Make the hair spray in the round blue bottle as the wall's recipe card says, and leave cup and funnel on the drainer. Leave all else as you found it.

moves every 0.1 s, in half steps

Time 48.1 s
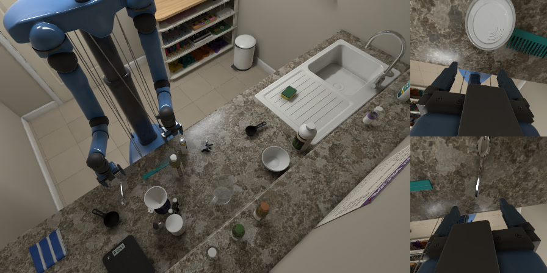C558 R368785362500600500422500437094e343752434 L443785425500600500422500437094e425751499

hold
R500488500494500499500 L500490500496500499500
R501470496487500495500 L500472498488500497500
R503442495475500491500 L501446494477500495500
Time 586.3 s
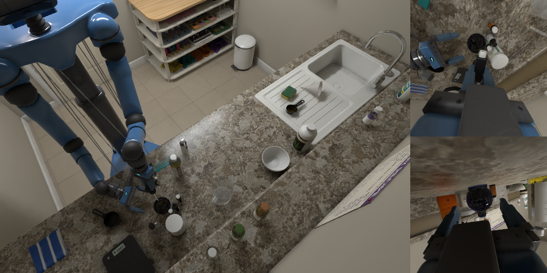C558 R417786331591535479522501598094e310761403 L430741336510595471588477458020e404730417

R500502500
hold
hold
R508500499
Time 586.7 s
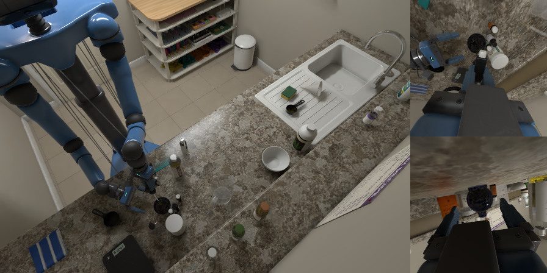C558 R417786331592534478523500597094e310761403 L430741336510595471588477458020e404730417

R521502498
R536504495499500502500
R547506490
R554508488
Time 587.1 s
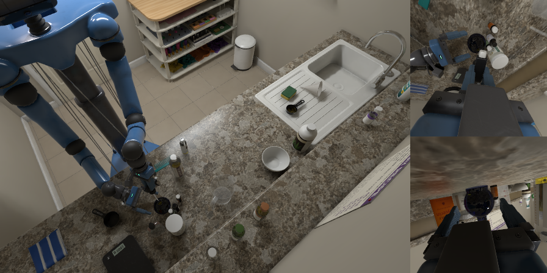C558 R426788329591534478523500597094e315759399 L430741336510595471588477458020e404730417

R553508489
R544506491
R533504492
R521502495
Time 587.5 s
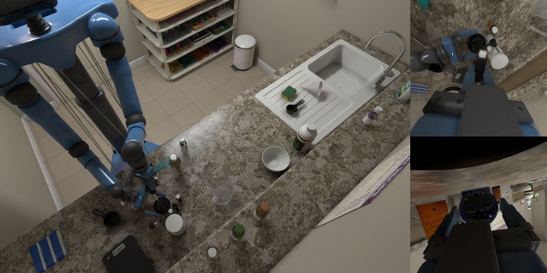C558 R435789327591534478523500597094e323756394 L430742336510595471588477458020e404730417

R511502498
R506500499
hold
hold
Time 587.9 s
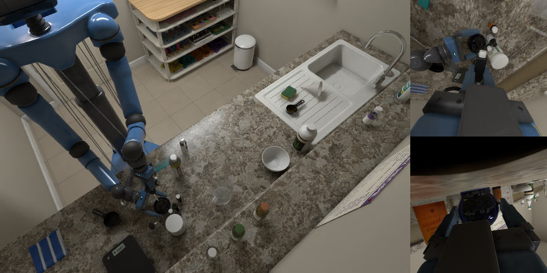C558 R437789327591534478523500597094e325755393 L430742336510595471588477458020e404730417

hold
hold
hold
hold
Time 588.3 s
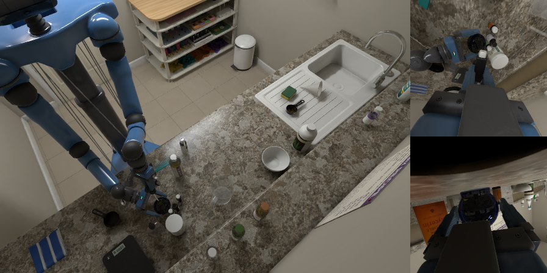C558 R436789327591534478523500597094e325755393 L430741336510595471588477458020e404730417

R500498500500498500494
hold
hold
R499500502500500500494
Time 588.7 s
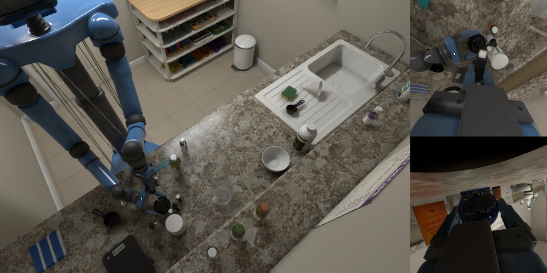C558 R437789327592534479522500597084e325755393 L430742336510595471588477458020e404730417

hold
R499500502500500500494
hold
hold
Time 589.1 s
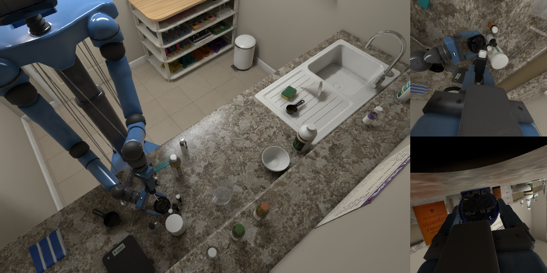C558 R436789327592534479522500597084e325755393 L430742336510595471588477458020e404730417

hold
hold
hold
hold
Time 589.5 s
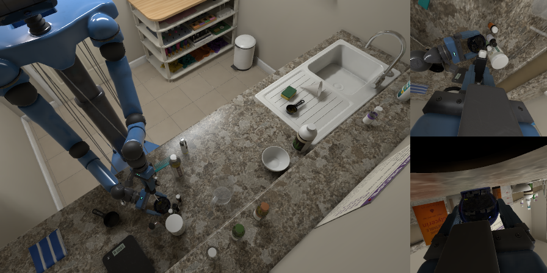C558 R436789327592534479522500597084e325755393 L430742336510595471588477458020e404730417

hold
hold
hold
hold
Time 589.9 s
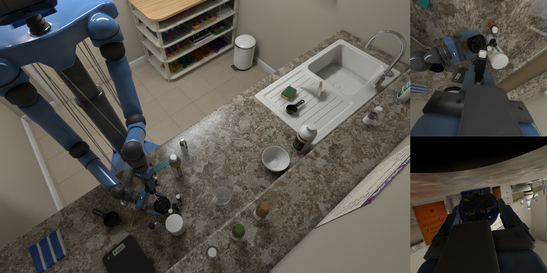C558 R436789327592534479522500597084e325755393 L430742336510595471588477458020e404730417

hold
hold
hold
hold
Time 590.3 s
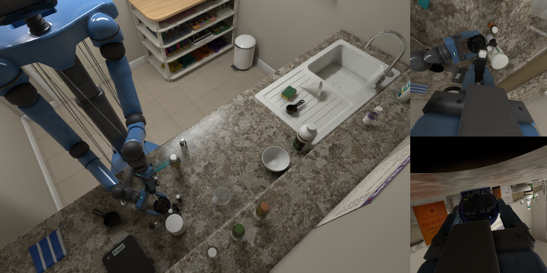C558 R436789327592534479522500597084e325755393 L430742336510595471588477458020e404730417

hold
hold
hold
hold
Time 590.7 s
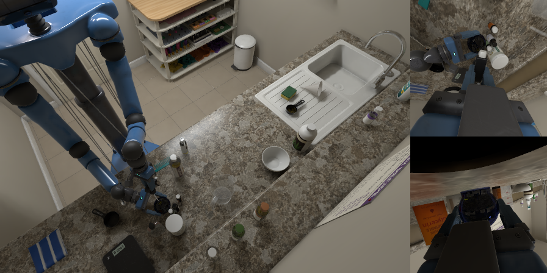C558 R436789327592534479522500597084e325755393 L430742336510595471588477458020e404730417

hold
hold
hold
hold
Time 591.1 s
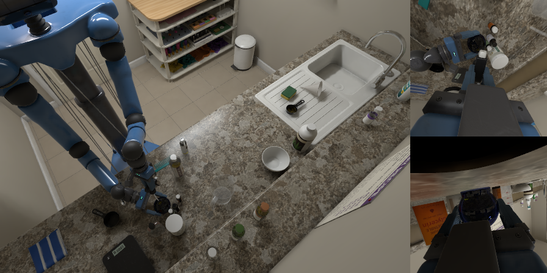C558 R436789327592534479522500597084e325755393 L430742336510595471588477458020e404730417

hold
hold
hold
hold
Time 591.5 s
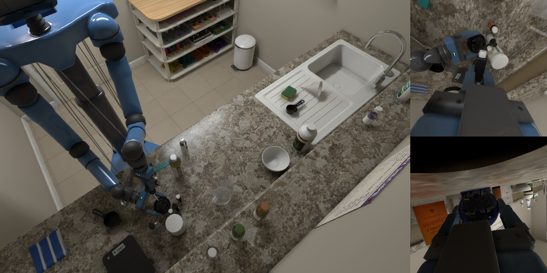C558 R436789327592534479522500597084e325755393 L430742336510595471588477458020e404730417

hold
R500500500
hold
hold
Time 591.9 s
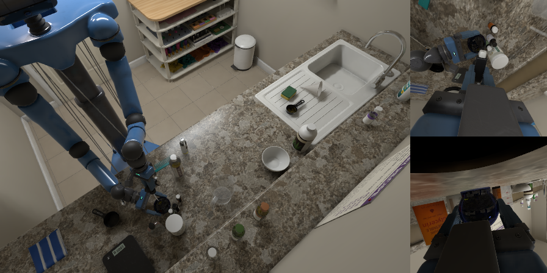C558 R436789327592534479522500597084e325755393 L430741336510595471588477458020e404730417

hold
L501506498
L502514497502500501500
L503520492503500502500
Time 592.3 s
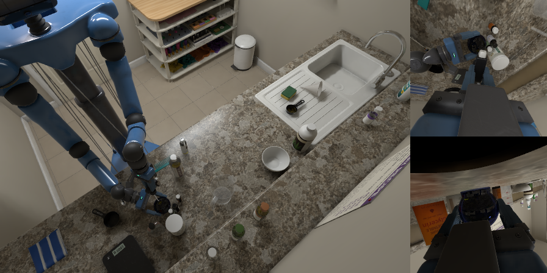C558 R436789327592534479522500597084e325755393 L431744335510595471588478458020e404730417

L503524490505500504500
L504526488508500503500
L506526485510500503500
L506530485514500505500
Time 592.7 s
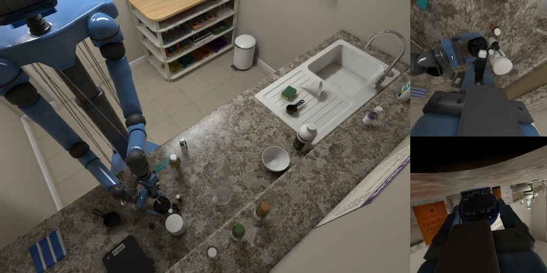C558 R436789327592534479522500597084e325755393 L432749333508597477589483457020e405727414

L506536485515500506500
L509540484516500505500
L508540486516500505500
L507540488516500505500
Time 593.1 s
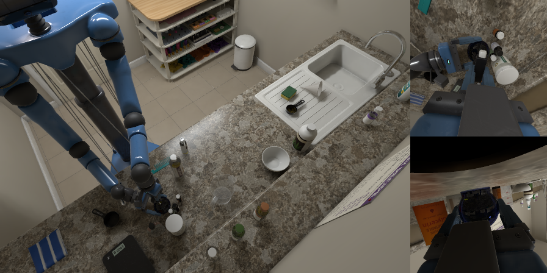C558 R436789327592534479522500597084e325755393 L433759329503600491589494455020e407718409

L504538491516500505500
L502528494512500504500
L500518497506500502500
L500508500
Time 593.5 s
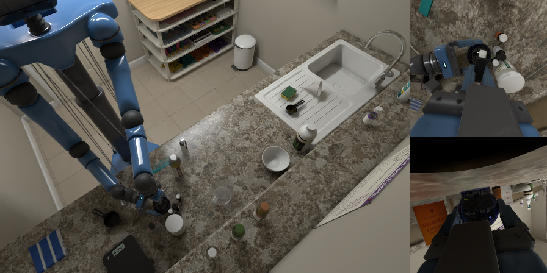C558 R436789327592534479522500597084e325755393 L434765328500600500589500455020e409708404

L500502500502500501500
hold
hold
hold
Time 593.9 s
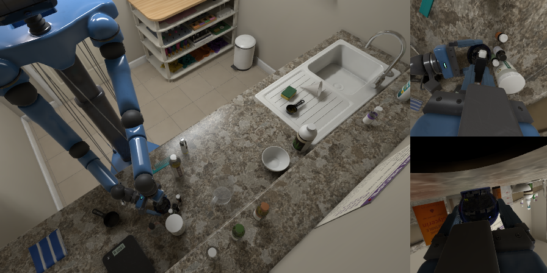C558 R436789327592534479522500597084e325755393 L434765328500600500589500455020e409707404

hold
hold
hold
hold
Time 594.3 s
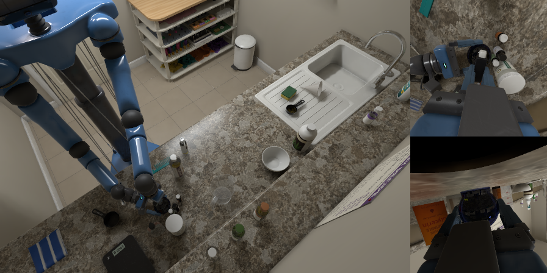C558 R436789327592534479522500597084e325755393 L434765328500600500589500455020e409707404

hold
hold
hold
hold
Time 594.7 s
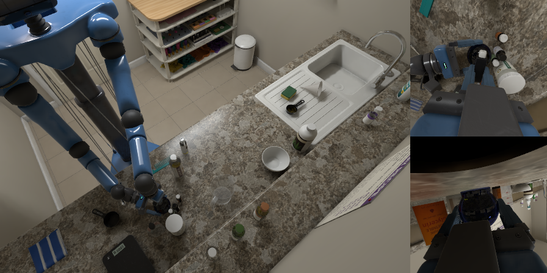C558 R436789327592534479522500597084e325755393 L434765328500600500589500455020e409707404

hold
hold
hold
hold
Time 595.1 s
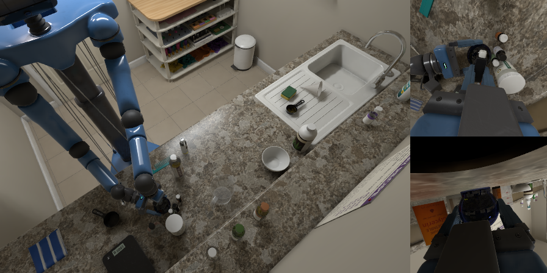C558 R436789327592534479522500597084e325755393 L434765328500600500589500455020e409707404

hold
hold
hold
hold
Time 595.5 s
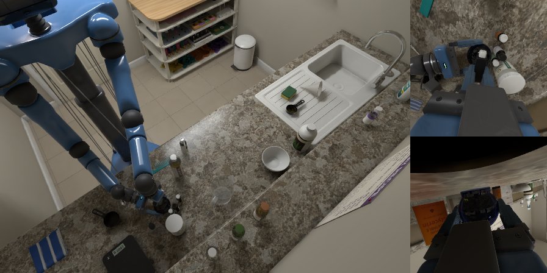C558 R436789327592534479522500597084e325755393 L434765328500600500589500455020e409707404

hold
L500502500
L500506500
L502508501
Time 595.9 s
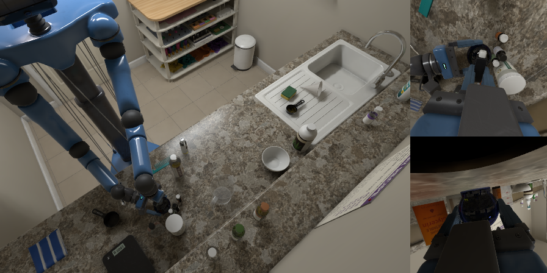C558 R436789327592534479522500597084e325755393 L434765328500600500589500455020e409707404

L502510501
L500514500
L500500500
L500500500500500500500
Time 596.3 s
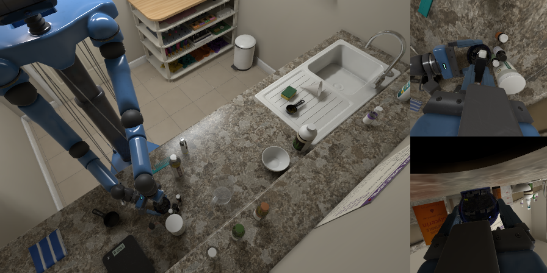C558 R436789327592534479522500597084e325755392 L434765328500600500589500455020e409707403

hold
hold
hold
hold
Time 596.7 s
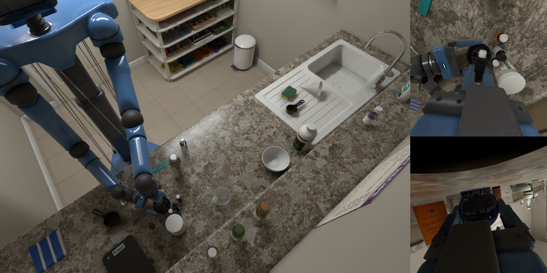C558 R436789327592534479522500597084e325755393 L434766328500600500589500455020e409707404

hold
hold
hold
hold
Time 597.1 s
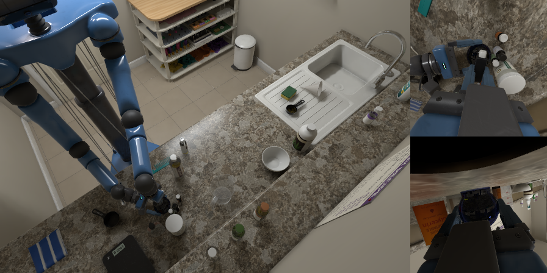C558 R436789327592534479522500597084e325755393 L434766328500600500589500455020e409707404

hold
hold
hold
hold
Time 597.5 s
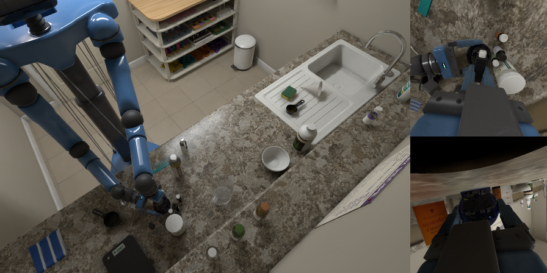C558 R436789327592534479522500597084e325755393 L434766328500600500589500455020e409707404

hold
hold
hold
hold
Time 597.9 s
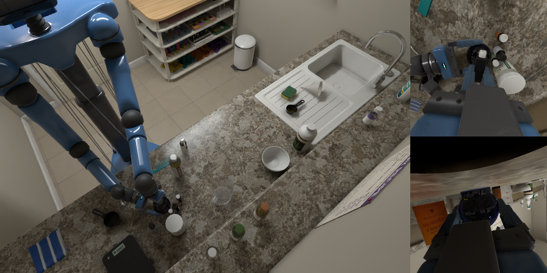C558 R436789327592534479522500597084e325755393 L434766328500600500589500455020e409707404

hold
hold
hold
hold
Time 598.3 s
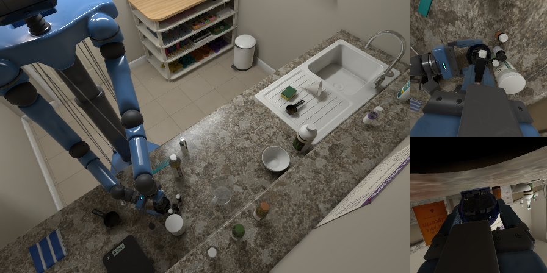C558 R436789327592534479522500597084e325755393 L434766328500600500589500455020e409707404

hold
hold
hold
L502500501
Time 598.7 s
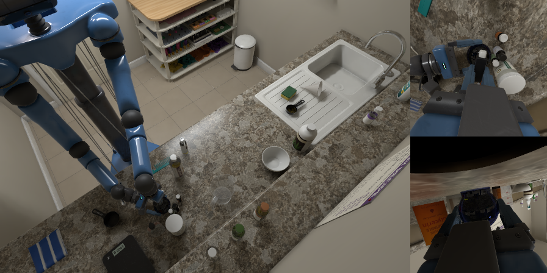C558 R436789327592534479522500597084e325755393 L434766328500600500589500455020e409707404

L500502503
L500508503
L500510500
L500510500
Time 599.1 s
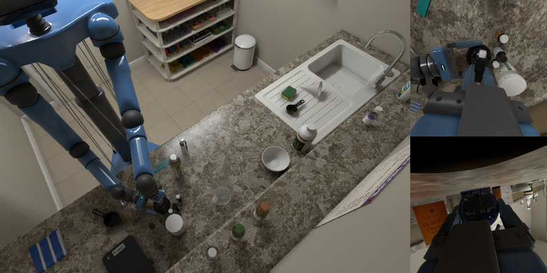C558 R436789327592534479522500597084e325755393 L434767328500600500589500455020e409708404

L500506500
L500506500
hold
hold
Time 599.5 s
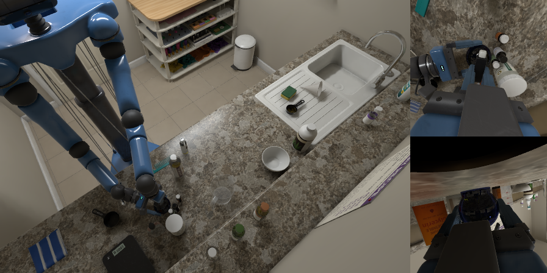C558 R436789327592534479522500597084e325755393 L434768328500600500589500455020e409707404

hold
hold
hold
hold
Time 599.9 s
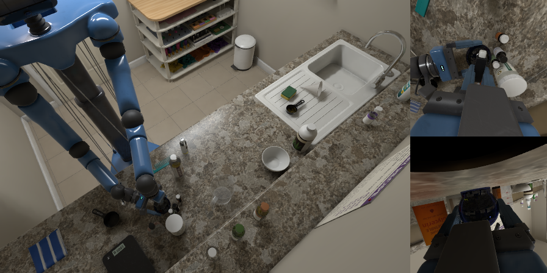C558 R436789327592534479522500597084e325755393 L434768328500600500589500455020e409707404

hold
hold
hold
hold
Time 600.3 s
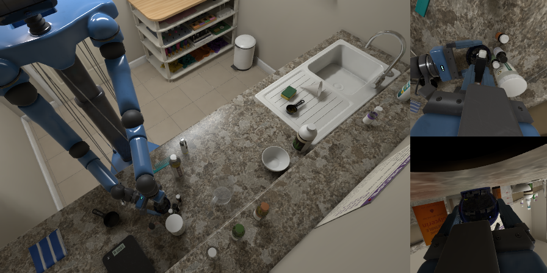C558 R436789327592534479522500597084e325755393 L434768328500600500589500455020e409707404

hold
hold
hold
hold
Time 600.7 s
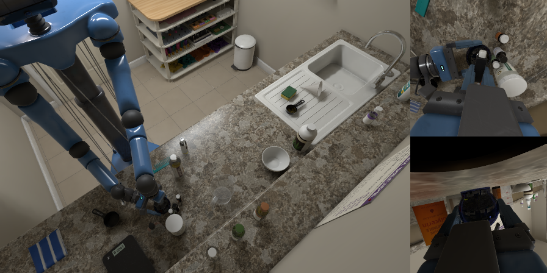C558 R436789327592534479522500597084e325755393 L434768328500600500589500455020e409707404

hold
hold
hold
L499504502501544498500
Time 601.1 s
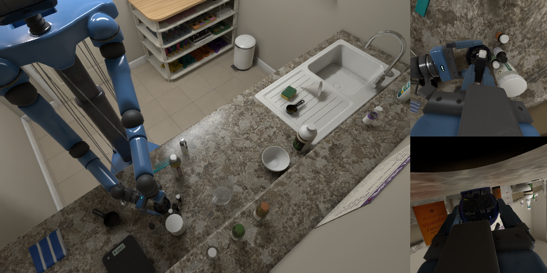C558 R436789327592534479522500597084e325755393 L434768328500600500587500451020e409707404

L498504499500586500500
L498504499502600501500
L498504499502604501500
L497504500500604500500
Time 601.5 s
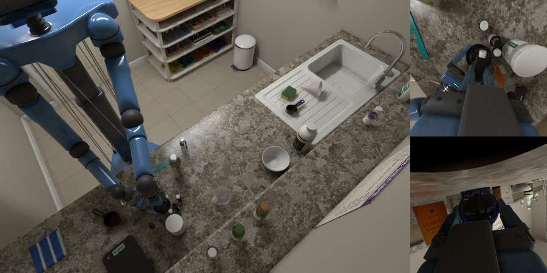C558 R436789327592534479523500597084e325755393 L434768327500600500530500404020e409706403

L497504500500604500500
L497504500502604501500
L497504500502604501500
L497504500502602501500
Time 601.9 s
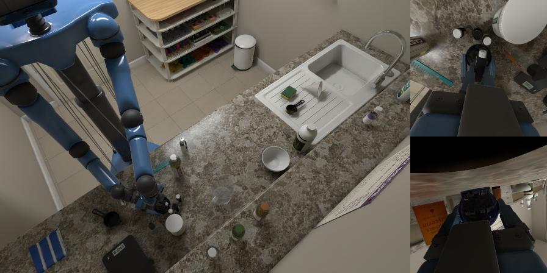C558 R436789327592534479523500597084e325755393 L434768327500600500454500411020e409705403

L494504501502602501500
L496504502502604501500
L496504502502604501500
L496504502500604503500
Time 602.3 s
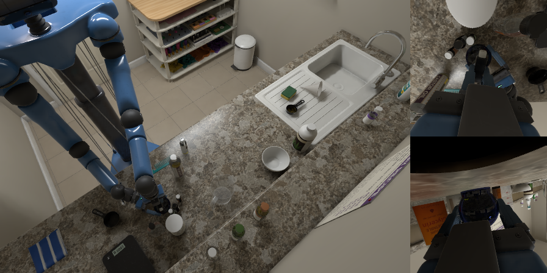C558 R436789327592534479523500597084e325755393 L434768327500600500405501469020e409705403

L495504504502604501500
L495504504502604501500
L496504505502604501500
L496506505502604501500
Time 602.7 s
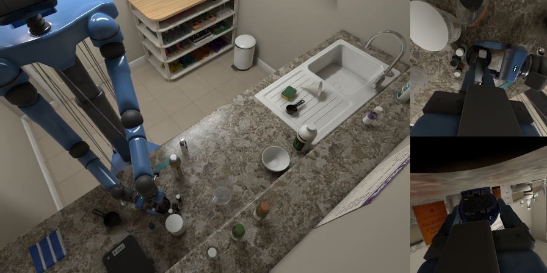C558 R436789327592534479522501597084e325755393 L434768327501600500411501545020e409707403

L498506503503602502500
L498506503503602502500
L498504506502604501500
L498504506502604501500
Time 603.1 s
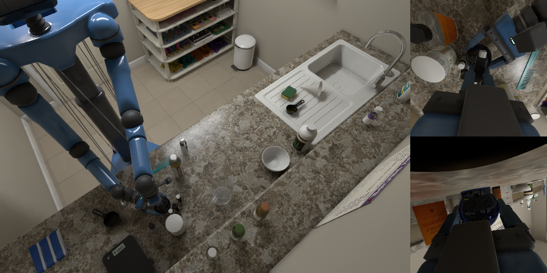C558 R436789327591534479522501597084e325755393 L434768328501600500468501595020e409707404

L499504504503604502500
L499504504503604502500
L499504504502604501500
L499504504502604501500
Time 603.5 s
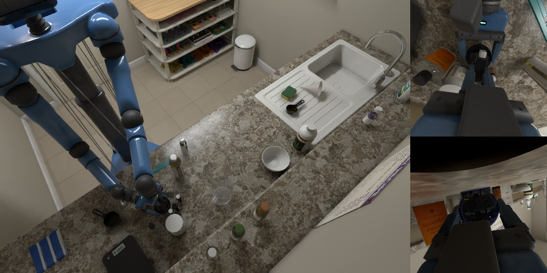C558 R436789327592534479522500597084e325755393 L434769328501600500544500590020e409707404

L499504504503596500500
L500504503503560500500
L500504503502522501500
hold
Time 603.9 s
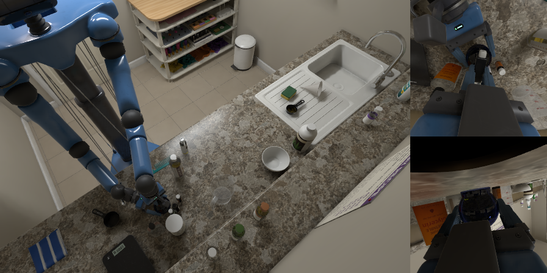C558 R436789327591534479522500597084e325755393 L434769328500600499573500568020e409707404

hold
hold
hold
hold
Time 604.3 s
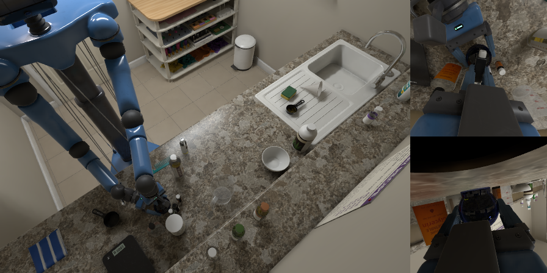C558 R436789327592534479522500597084e325755393 L434769328500600500573500568020e409708404

hold
L500500500500500500500
hold
hold
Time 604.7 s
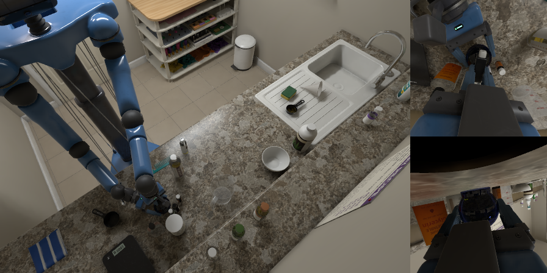C558 R436789327592534479522500597084e325755393 L434769328500600500573500568020e409708404

hold
L500500500500500500530
hold
hold
